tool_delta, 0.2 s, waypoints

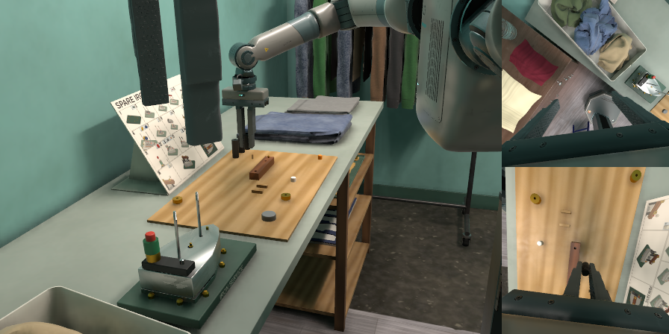R -31 461 1423, -1 100 1, -93 -1 36, 17. L -66 95 400, 0 100 0, -41 0 91, 128. Base. Camera 565, -2 35 94, 100 4 0

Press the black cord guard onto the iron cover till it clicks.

R579483483501501500490 L500500500500500500500 B500500500
